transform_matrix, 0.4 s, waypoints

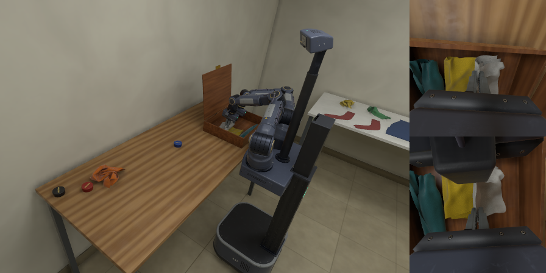R 450 -238 85, 12 27 -96, 99 1 13, 4. L 449 -143 85, 13 -1 -99, 99 1 13, 5. Base. Camera -257 1282 1006, 44 -71 -55, -81 -58 11
right matrix: -0.046 0.992 0.121 0.450 0.964 0.012 0.267 -0.238 0.263 0.129 -0.956 0.085; gripper: 0.004
left matrix: -0.013 0.992 0.127 0.449 1.000 0.015 -0.015 -0.143 -0.016 0.127 -0.992 0.085; gripper: 0.005
base: 0.000 0.000 0.000

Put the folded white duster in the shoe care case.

right matrix: -0.068 0.977 0.202 0.426 0.965 0.013 0.263 -0.240 0.254 0.213 -0.943 0.059; gripper: 0.006
left matrix: -0.010 0.977 0.213 0.425 1.000 0.012 -0.006 -0.144 -0.009 0.213 -0.977 0.060; gripper: 0.006
